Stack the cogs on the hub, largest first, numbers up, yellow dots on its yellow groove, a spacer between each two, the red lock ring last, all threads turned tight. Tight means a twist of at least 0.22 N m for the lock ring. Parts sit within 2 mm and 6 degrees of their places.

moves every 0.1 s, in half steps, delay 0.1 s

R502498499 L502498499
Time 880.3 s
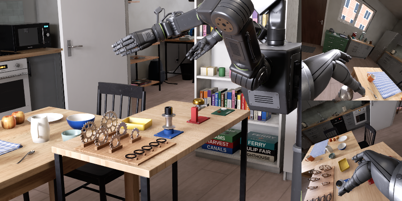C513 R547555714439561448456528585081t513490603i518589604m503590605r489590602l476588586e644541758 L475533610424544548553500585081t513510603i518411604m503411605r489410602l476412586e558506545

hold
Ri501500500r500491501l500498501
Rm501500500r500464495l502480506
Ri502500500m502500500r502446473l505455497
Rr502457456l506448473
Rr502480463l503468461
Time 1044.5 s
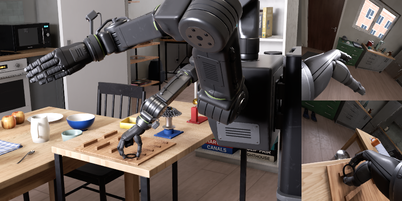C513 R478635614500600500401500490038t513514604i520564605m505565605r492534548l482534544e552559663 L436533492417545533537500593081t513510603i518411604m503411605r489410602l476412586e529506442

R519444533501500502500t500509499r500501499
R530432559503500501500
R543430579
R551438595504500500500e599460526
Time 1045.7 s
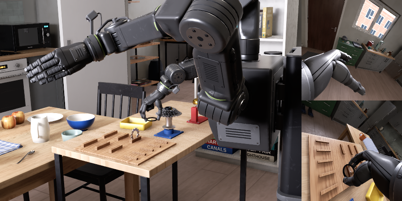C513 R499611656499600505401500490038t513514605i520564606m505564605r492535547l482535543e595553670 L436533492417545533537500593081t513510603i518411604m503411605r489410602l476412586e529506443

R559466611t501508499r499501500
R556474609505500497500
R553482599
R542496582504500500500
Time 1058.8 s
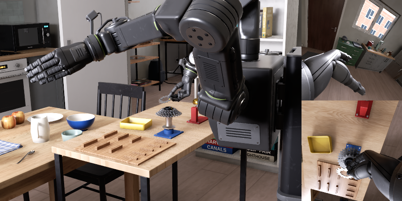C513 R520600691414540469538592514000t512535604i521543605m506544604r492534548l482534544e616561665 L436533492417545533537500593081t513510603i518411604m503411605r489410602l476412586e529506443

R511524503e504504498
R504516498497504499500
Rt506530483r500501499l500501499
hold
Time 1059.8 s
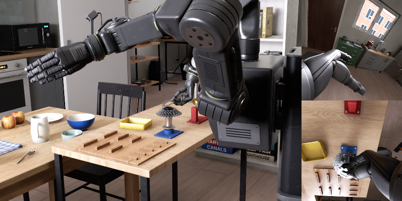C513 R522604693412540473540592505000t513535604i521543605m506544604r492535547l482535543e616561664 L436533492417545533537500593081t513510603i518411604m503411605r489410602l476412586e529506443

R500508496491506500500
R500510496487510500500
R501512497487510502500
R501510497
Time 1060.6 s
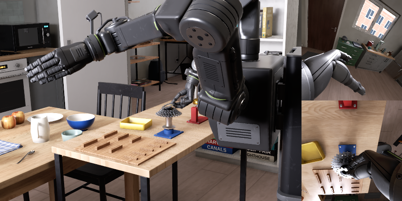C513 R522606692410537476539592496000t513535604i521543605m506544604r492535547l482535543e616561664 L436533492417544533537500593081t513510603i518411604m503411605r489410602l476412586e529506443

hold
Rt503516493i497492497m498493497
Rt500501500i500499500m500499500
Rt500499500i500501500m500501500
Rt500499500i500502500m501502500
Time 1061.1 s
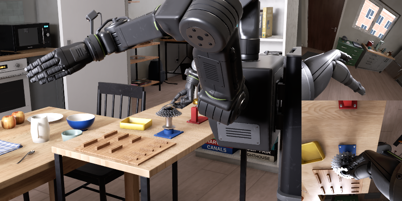C513 R522606692410537476539592496000t513533605i521544606m506546605r492535547l482535543e616561664 L436533492417545533537500593081t513510603i518411604m503411605r489410602l476412586e529506443

Rt500499499m500502499
Rt500498499i500503499m500503499
hold
hold
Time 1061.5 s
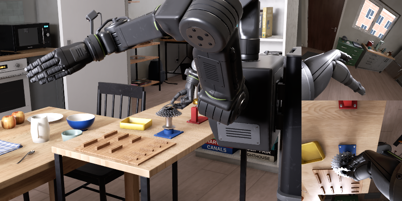C513 R522606692410537476539592496003t512531604i521547605m506548604r492535547l482535543e616561664 L436533492417545533537500593081t513510603i518411604m503411605r489410602l476412586e529506443

R502498499
R506498499m501501501
R512498501
R520496503
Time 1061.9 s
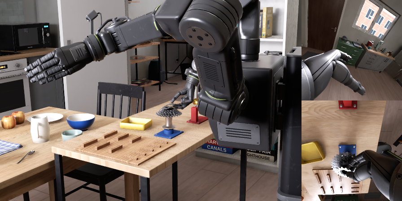C513 R522606692410537476539592496005t512531604i521548605m507549604r492535547l482535543e616561664 L436533492417545533537500593081t513510603i518411604m503411605r489410602l476412586e529506443

R525494505
R530490507i500501501m499499500r500500501l500499501
R529488508506494504500t500496500i500504500m499502500r500498503
R525486505520484508500t500496501i499503500m499502500r500499505l500498504
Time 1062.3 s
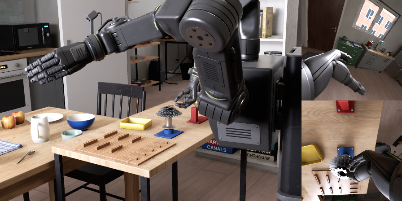C513 R526605694410537476539592496005t512531604i521549606m507549605r492535548l482535543e619563663 L436533492417544533537500593081t513510603i518411604m503411605r489410602l476412586e529506443

R520488503534472514500t500493501i499506500m499506501r500499503l500499503
R512490501547462516500r500500502
R508492498553456520500t500495500i500505500m499505500r500500502l501500504e528524481
R504492498556454521500t500491500i500509500m500509500
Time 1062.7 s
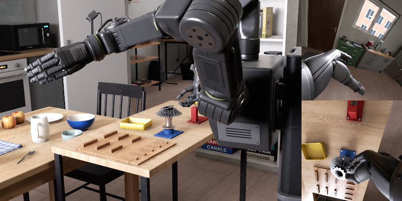C513 R529604694413536466528592526019t512524605i520555605m506555605r492534552l482533547e624565660 L436533492417544533537500593081t513510603i518411604m503411605r489410602l476412586e529506443

R503492496557454523500t500487500i500513500m500513500r500500502
R503492496558454522500t500488500i500512500m500512500r500500502
R503492496558454522500
R503490496558454522500r500500502
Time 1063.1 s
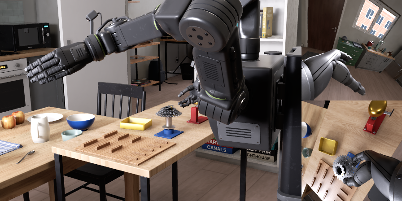C513 R530603694419539456505579561045t512511605i520568605m505568605r492534554l482533550e628569657 L436533492417545533537500593081t513510603i518411604m503411605r489410602l476412586e529506443

R504490495557454523500
R504490495557454523500
R504490498557454523500e512528485
R503490496557454523500e511534483
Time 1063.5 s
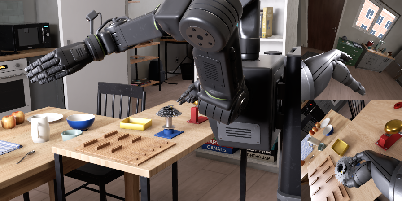C513 R531602693426544449480557579047t512510604i520569605m505569605r492534556l482533550e631571655 L436533492417545533537500593081t513510603i518411604m503411605r489410602l476412586e529506443

R503492496557454523500
R503492496557454523500
R502490495556454521500
R500490496557454518500
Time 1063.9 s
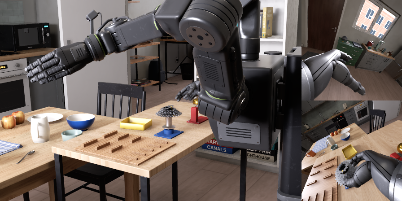C513 R531600693435553446451525584047t512510604i520569605m505569605r492534556l482533550e632577652 L436533492417544533537500593081t513510603i518411604m503411605r489410602l476412586e529506443

R492492493556450512500
R481494494554448499500
R472496494553448489500
R468496494553448482500
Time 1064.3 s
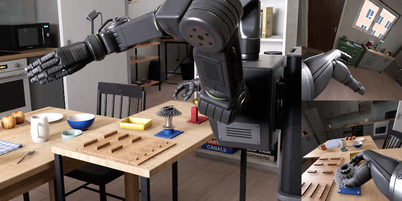C513 R529600692451570449425495566047t512510604i520569605m505569605r492534556l482533550e628578655 L436533492417544533537500593081t513510603i518411604m503411605r489410602l476412586e529506443

R465496493553448482500e457432543
R464496491553448480500e454420542
R463498490553448480500
R462498488553448480500
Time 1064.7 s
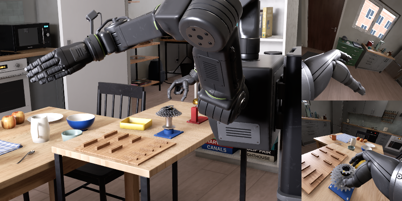C513 R523600691474589462407489536047t512510604i520569605m505569605r492534556l482533550e620566662 L436533492417545533537500593081t513510603i518411604m503411605r489410602l476412586e529506443

R462498488553448480500
R465498489553448480500
R468498490549452482500
R474500489542460485500
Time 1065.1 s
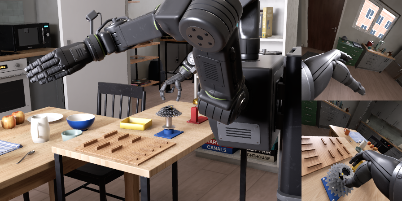C513 R518601691492598484400493507047t512510604i520569605m505569605r492534556l482533550e613560666 L436533492417545533537500593081t513510603i518411604m503411605r489410602l476412586e529506443

R482500491530472489500
R491500496517484494500
hold
R502498499
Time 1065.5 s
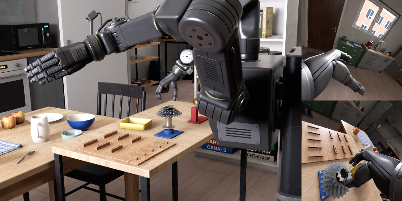C513 R515601690500600500401500489047t512510604i520569605m505569605r492534556l482533550e607556668 L436533492417545533537500593081t513510603i518411604m503411605r489410602l476412586e529506443

hold
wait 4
R496508500501510493500
R491518500500518487500
R487526500501526479500
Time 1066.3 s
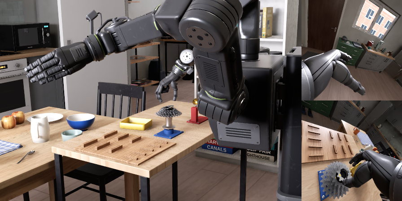C513 R515602690502600500400502492047t512510604i520569605m505569605r492534556l482533550e605555668 L436533492417544533537500593081t513510603i518411604m503411605r489410602l476412586e529506443

R487528500501526479500
R491524500501518484500
R497520499
hold
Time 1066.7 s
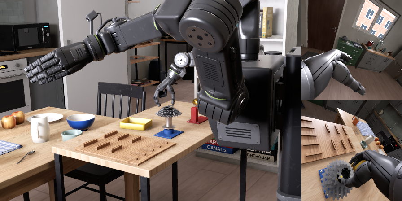C513 R513606691513599499401513505047t512510604i520569605m505569605r492534556l482533550e600553669 L436533492417545533537500593081t513510603i518411604m503411605r489410602l476412586e529506443

R504506498e499510503
R504502498
R505500497
R505500497
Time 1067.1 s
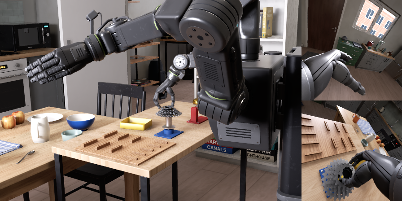C513 R513608691514599499401514506047t512510604i520569605m505569605r492534556l482533550e601554669 L436533492417544533537500593081t513510603i518411604m503411605r489410602l476412586e529506443

R505500497
R506500499t501500500
R506500499
Ri500499500
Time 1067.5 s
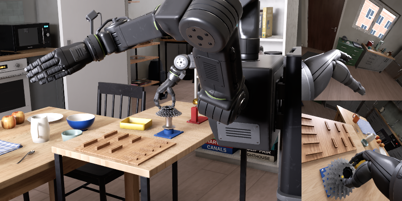C513 R514608691514599499401514506048t512509604i520570605m505570605r492534556l482533550e602555669 L436533492417545533537500593081t513510603i518411604m503411605r489410602l476412586e529506443

R504500498500502500500
R504500498500506500500
R505500497500508500500
R506500499500510500500
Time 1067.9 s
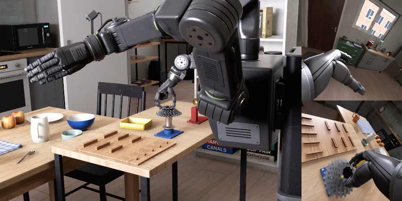C513 R514608691514599499401514507048t513509604i520569605m505570605r492534556l482533550e602555669 L436533492417545533537500593081t513510603i518411604m503411605r489410602l476412586e529506443

R506498499500510500500
hold
R504500498
hold
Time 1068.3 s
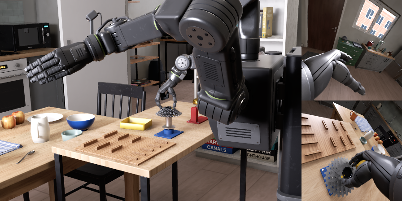C513 R515608691514599498402514512047t513509604i520569605m505570605r492534556l482533550e603555669 L436533492417545533537500593081t513510603i518411604m503411605r489410602l476412586e529506443

Rm500499500
R502500499
R499500498
R497498499
R497494499
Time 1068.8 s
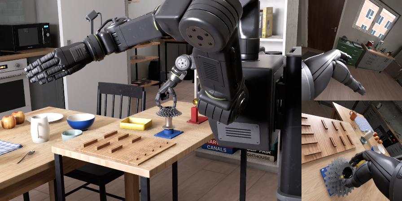C513 R515608691514599498402514512047t513509604i520569605m505569605r492534556l482533550e603555669 L436533492417544533537500593081t513510603i518411604m503411605r489410602l476412586e529506443

R497482499
R499470498
R501472497
hold
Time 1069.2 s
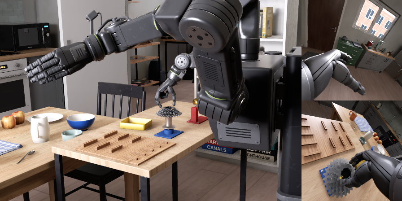C513 R514606691514599498402514513047t513509604i520569605m505569605r492534556l482533550e602554669 L436533492417545533537500593081t513510603i518411604m503411605r489410602l476412586e529506443

hold
hold
hold
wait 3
R502484499502506508500t500497500i500504500m500504500
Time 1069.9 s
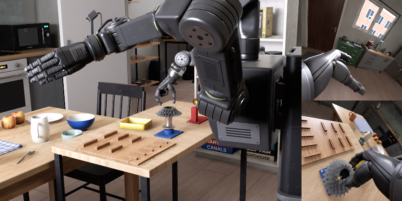C513 R514604691514599498402514512047t513509604i520569605m505569605r492534556l482533550e602554669 L436533492417545533537500593081t513510603i518411604m503411605r489410602l476412586e529506443

R504470498504514516500
R504458498505518522500
R505458497505518522500
R504470498504512516500t500499500
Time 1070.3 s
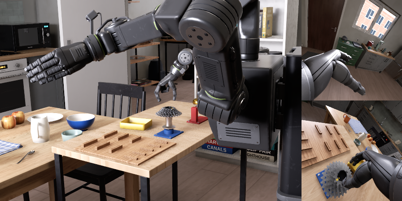C513 R514599691503600500402503521053t513507604i520573605m505573605r492534556l482533550e608556667 L436533492417544533537500593081t513510603i518411604m503411605r489410602l476412586e529506443

hold
hold
hold
hold
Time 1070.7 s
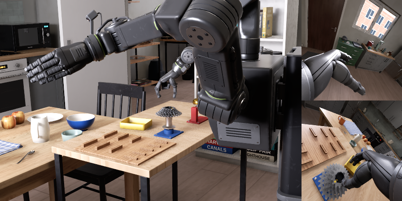C513 R514597691500600500403500524054t513506605i520573605m505573605r492534556l482533550e609557667 L436533492417545533537500593081t513510603i518411604m503411605r489410602l476412586e529506443

hold
B501494500
B503485500
B505473500
B507463500
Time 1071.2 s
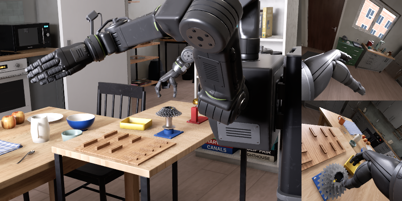C513 R515596692500600501403500524054t513506605i520573605m505573605r492534556l482533550e610557669 L436534493417544533537500593081t513510603i518411604m503411605r489410602l476412586e529506445

B509453500
B510446500
R503500501 B511440500
B512436500
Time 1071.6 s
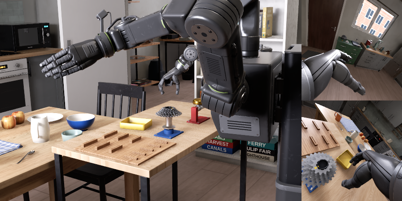C513 R519597711500600500403500524054t513506605i520573605m505573605r492534556l482533550e614557687 L441533512417545533537500593081t513510603i518411604m503411605r489410602l476412586e533506463

B512434499
B512434499
B512436500
B511440500
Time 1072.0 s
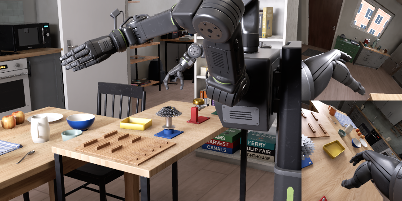C513 R527597741500600500403500524054t513506605i520573605m505573605r492534556l482533550e622557720 L448533543417545533537500593081t513510603i518411604m503411605r489410602l476412586e541506496

B510446500
B509453500
R501496493500500500500 B507462500
B505473500
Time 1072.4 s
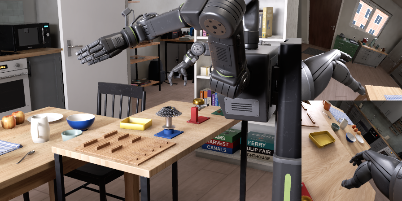C513 R532597763500600500403500524054t513506605i520573605m505573605r492534556l482533550e627557740 L454533564417545533537500593081t513510603i518411604m503411605r489410602l476412586e546506516

B503485500
hold
hold
hold
